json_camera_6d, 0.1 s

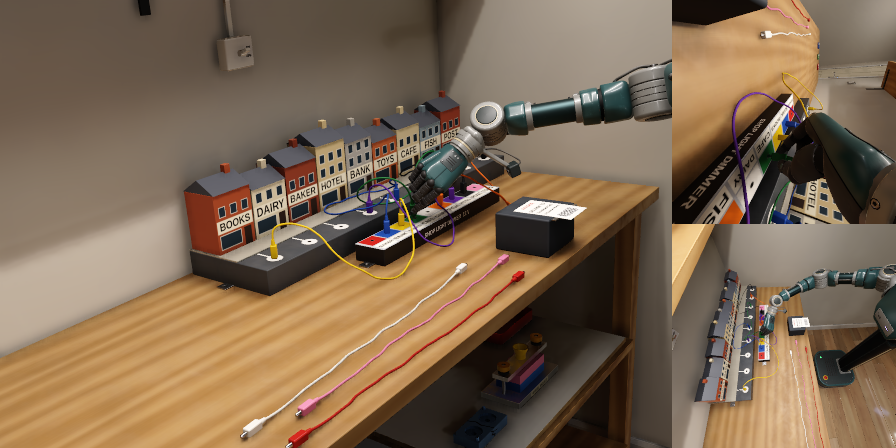R 167 -36 1584, -55 63 55, -45 32 -83, 0, tips 8 37 123, 17 56 126, 7 45 63, -10 43 56, -22 42 51. Base. Camera 550, -8 -94 -32
{"arm": {"position": [0.167, -0.036, 1.584], "rotation": [0.701, 0.704, -0.111, -0.455, 0.323, -0.830], "gripper": 0.000, "thumb": [0.008, 0.037, 0.123], "index": [0.017, 0.056, 0.126], "middle": [0.007, 0.045, 0.063], "ring": [-0.010, 0.043, 0.056], "little": [-0.022, 0.042, 0.051]}, "base": [0.000, 0.000, 0.000]}

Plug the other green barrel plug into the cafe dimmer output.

{"arm": {"position": [0.168, -0.037, 1.586], "rotation": [0.702, 0.705, -0.106, -0.458, 0.332, -0.824], "gripper": 0.000, "thumb": [0.010, 0.054, 0.117], "index": [0.021, 0.032, 0.115], "middle": [0.007, 0.045, 0.063], "ring": [-0.010, 0.043, 0.056], "little": [-0.022, 0.042, 0.051]}, "base": [0.000, 0.000, 0.000]}
